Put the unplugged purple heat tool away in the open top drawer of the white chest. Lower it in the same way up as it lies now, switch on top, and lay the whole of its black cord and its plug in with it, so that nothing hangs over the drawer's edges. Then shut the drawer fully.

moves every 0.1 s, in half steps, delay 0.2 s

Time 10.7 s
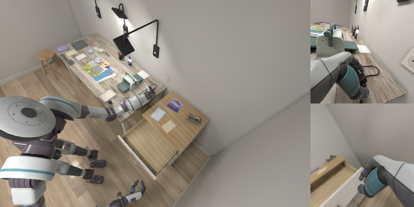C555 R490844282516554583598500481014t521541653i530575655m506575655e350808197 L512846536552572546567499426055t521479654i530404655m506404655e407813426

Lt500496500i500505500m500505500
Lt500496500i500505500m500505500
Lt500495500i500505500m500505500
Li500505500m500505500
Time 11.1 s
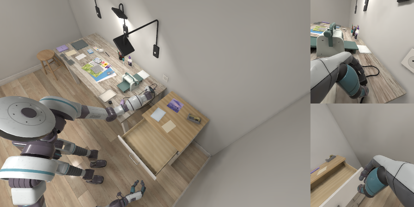C555 R490844282516554583598500481014t521541653i530575655m506575655e350808197 L512846536552572546567499426045t521475653i530410655m506410655e407813426

Lt500495500i500506500m500505500
Lt500495500i500506500m500505500
Lt500495500i500502500m500505500
Lt500494499i500504499m500502499
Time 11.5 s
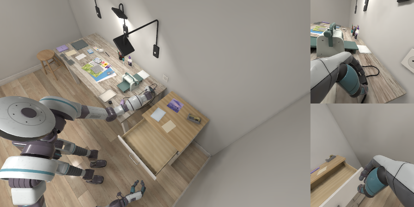C555 R490844282516554583598500481014t521541653i530575655m506575655e350808197 L512846536552572546567499426034t521470654i530416655m506416655e407813426

Lt501482496i500512497m500506498
L500500500t502471491i500519494m500510496
Lt503468490i500521493m500512496
L500494500m500511496
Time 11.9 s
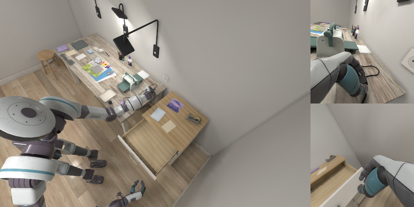C555 R490844282516554583598500481014t521541653i530575655m506575655e350808197 L512846536552572546567499426031t521469654i530418655m506417655e407813426

L500470498
L497440496
L496410493m500511496
L493392487500502500500
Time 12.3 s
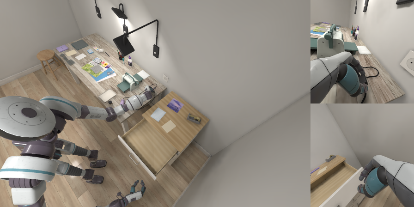C555 R490844282516554583598500481014t521541653i530575655m506575655e350808197 L512839536552572546567499426030t521468653i530418655m506417655e407813425

L490386480502504500500e498504498
L484388471504508497500e489508498
L481390465505516493500e474518495
L478390462506524489500e463522497
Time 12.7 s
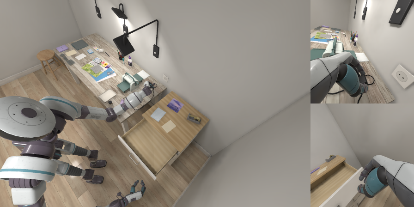C555 R490844282516554583598500481014t521541653i530575655m506575655e350808197 L510819532554571546565499424030t521468653i530418655m506417655e407813425

L472400455508528488500e453528499
L472398451509530486500e449526500
L471402447511532483500e450524504
L470404445509532484500e451520508
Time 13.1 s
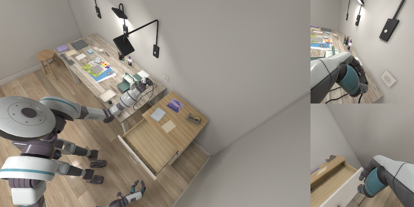C555 R490844282516554583598500481014t521541653i530575655m506575655e350808197 L505795523566564539551499414030t521468653i530418655m506418655e400818424

L468408443507532486500e454516514
L468406441507534486500e457510519
L469408439508534488500e462504524
L469406439506534491500e472496532
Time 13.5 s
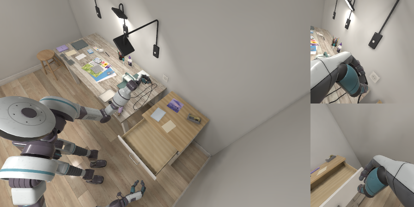C555 R490844282516554583598500481014t521541653i530575655m506575655e350808197 L499774511580554525530500405030t521468654i530418655m506418655e390822426

L473408438505534493500e481490539
L477408437505534495500e492482542
L479406437503534495500e503474546
L479404435502534498500
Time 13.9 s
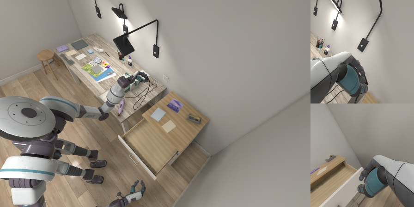C555 R490844282516554583598500481014t521541653i530575655m506575655e350808197 L493754497588548507506504400030t521468654i530418655m506418655e384822432

L482406432502532500500
L486404431502532500500
L488404431502530502500
L490404431502528502500
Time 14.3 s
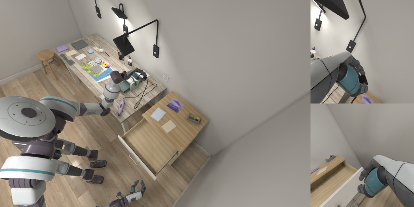C555 R490844282516554583598500481014t521541653i530575655m506575655e350808197 L489733482588546488484506402030t521468654i530418655m506418655e387815441

L492404430502528502500e554434546
L494404430504526499500e555430542
L496404429504526497500e560430533
L499406427504526497500e558426533
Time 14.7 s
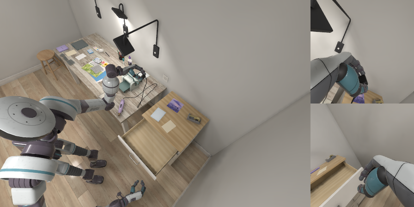C555 R490844282516554583598500481014t521541653i530575655m506575655e350808197 L487712466584547472464508407030t521468654i530418655m506418655e398803451

L501406426503524495500e520412565
L501406426503524495500e498406582
L497406427501524494500e495400577
R498500500 L499408427499522494500e514406550
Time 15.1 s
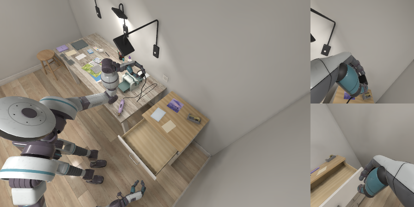C555 R490844282516554583598500481014t521541653i530575655m506575655e350808197 L487692449579546460449512415030t521468654i530418655m506418655e407786461

L501408424499520494500e529408531
L504408422498520492500e526408527
L504408422496520493500e541412510
L502410422495518495500
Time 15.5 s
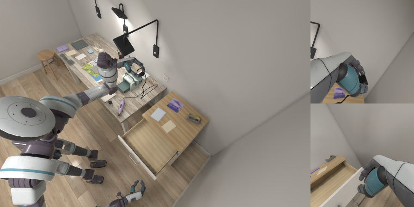C555 R490844282516554583598500481014t521541653i530575655m506575655e350808197 L487672432574544448437515424030t521468654i530418655m506418655e410764473

L504412418495518495500e561420479
L507416413495516495500e544416487
L506420411493516497500e550420475
L504424409491516498500
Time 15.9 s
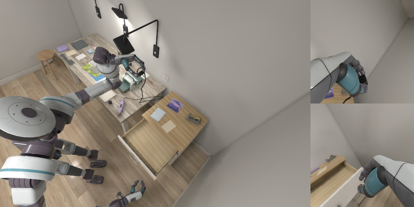C555 R490844282516554583598500481014t521541653i530575655m506575655e350808197 L487653414568540438429516432030t521468654i530418655m506418655e421745473

L507428407492514500500e561430451
L511432402494514499500e543422463
L508436398494514501500e544426456
L506440399494512501500e553436438
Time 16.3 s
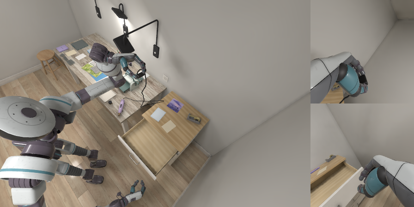C555 R490844282516554583598500481014t521541653i530575655m506575655e350808197 L489637393561537429422513439030t521468654i530418655m506418655e433728465

L509444396494512501500
L510448392496512501500
L512454389498510502500
L510456390498510502500
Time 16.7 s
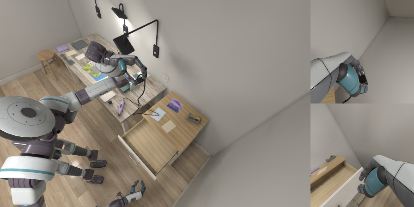C555 R490844282516554583598500481014t521541653i530575655m506575655e350808197 L490624370553535423416510447030t521468654i530418655m506418655e444712452

L508458388498508502500
L508460388501506504500e529444421
L510462388503506504500e522438418
L510464388501506504500e518442417
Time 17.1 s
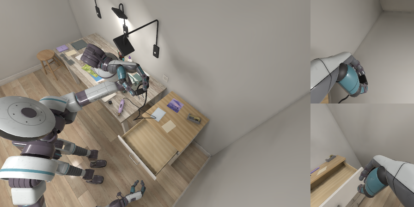C555 R490844282516554583598500481014t521541653i530575655m506575655e350808197 L492615346546536419412507453030t521468654i530418655m506418655e453700434

L509462386501504504500
L510462388503504504500
L507464386503504504500e499440427
Re502500500 L507464386501504504500e483424448
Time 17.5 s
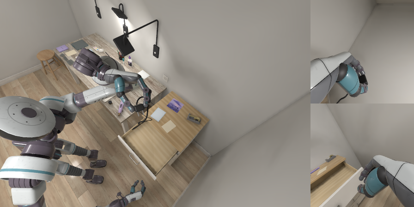C555 R490844282516554583598500481014t521541653i530575655m506575655e350808197 L494607321541540418410505457030t521468654i530418655m506418655e457687415

L508462390501504504500e467406470
L508464398501504504500e465412468
L506468417498502502500e475438458
L508478437498502502500e487464456
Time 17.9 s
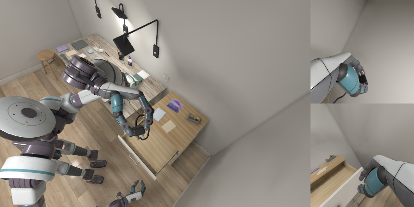C555 R490844282516554583598500481014t521541653i530575655m506575655e350808197 L496598293536544418408502461030t521468654i530418655m506418655e452665400

L505488466e495486475
hold
hold
hold
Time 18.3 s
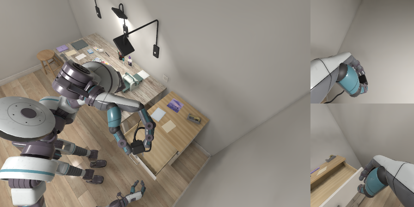C555 R490844282516554583598500481014t521541653i530575655m506575655e350808197 L497596283535545418408501461030t521468654i530418655m506418655e450660394

hold
hold
L501500496
L502500498
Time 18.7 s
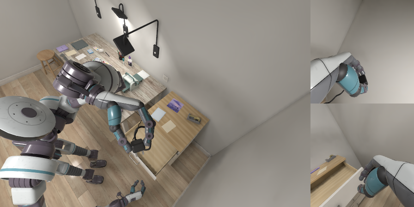C555 R490844282516554583598500481014t521541653i530575655m506575655e350808197 L497595284535544417408501461030t521468654i530418655m506418655e450660394

hold
hold
hold
hold
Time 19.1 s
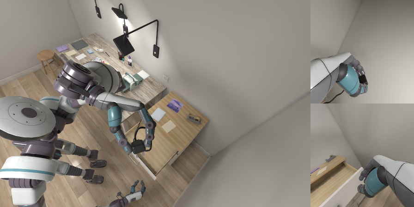C555 R490844282516554583598500481014t521541653i530575655m506575655e350808197 L497595284535544417408501461030t521468654i530418655m506418655e450660394

hold
hold
hold
hold
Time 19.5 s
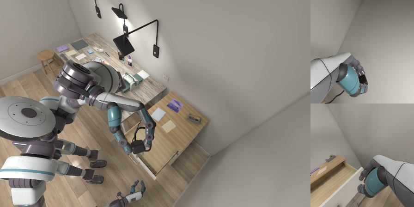C555 R490844282516554583598500481014t521541653i530575655m506575655e350808197 L497595284535544417408501461030t521468654i530418655m506418655e450660394

hold
hold
hold
hold
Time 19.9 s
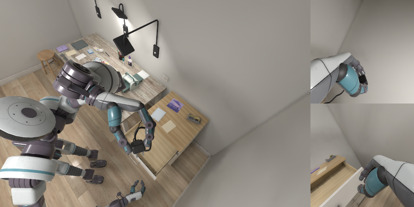C555 R490844282516554583598500481014t521541653i530575655m506575655e350808197 L497595284535544417408501461030t521468654i530418655m506418655e450660394

hold
hold
hold
L505522493502498502500
L511548485
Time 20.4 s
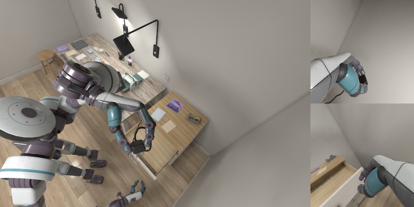C555 R490844282516554583598500481014t521541653i530575655m506575655e350808197 L497595284535544417408501461030t521468654i530418655m506418655e450660394

L518576478504496501500
L522592477507494503500
L522600477507496505500e520542506
L520602480507496505500
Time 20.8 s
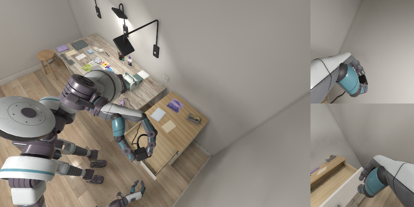C555 R490844282516554583598500481014t521541653i530575655m506575655e350808197 L500608281537546419409501459030t521468654i530418655m506418655e453665393

L518602488507494505500
L519606492509494504500
L518604496509496504500e515548515
L517606503507496505500e514550520
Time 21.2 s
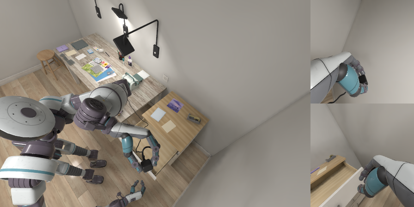C555 R490844282516554583598500481014t521541653i530575655m506575655e350808197 L504630277539551423411500455030t521468654i530418655m506418655e458676395

L515604511507496503500e513554524
L513602516505496503500e510552529
L515602522505496503500
L518604527507494505500
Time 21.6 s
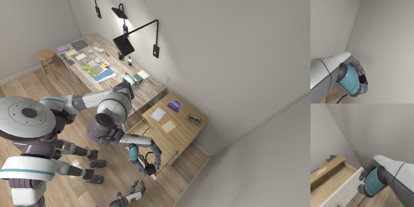C555 R490844282516554583598500481014t521541653i530575655m506575655e350808197 L508654278540556427412501452030t521468654i530418655m506418655e461688399

L521600530e503556536
L526596538505494503500e499554545
L528590547505494503500e496554548
L532582555503494504500e492554553
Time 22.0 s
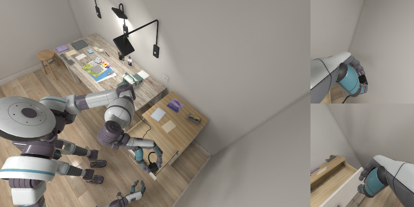C555 R490844282516554583598500481014t521541653i530575655m506575655e350808197 L513676285541559431414501449030t521468654i530418654m506418655e463700407

L537578562500494502500e488554560
L540574567500494502500e484552560
L543564573502494502500e480544561
L544562577502494502500e476542562
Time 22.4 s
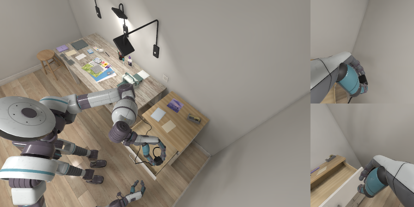C555 R490844282516554583598500481014t521541653i530575655m506575655e350808197 L520694297544561434416500445030t521468654i530418654m506418655e461712418

L544560575500494502500e474540561
L544560575500492500500e473538557
L546562576502492500500e472536555
L546560574502492502500e472534553
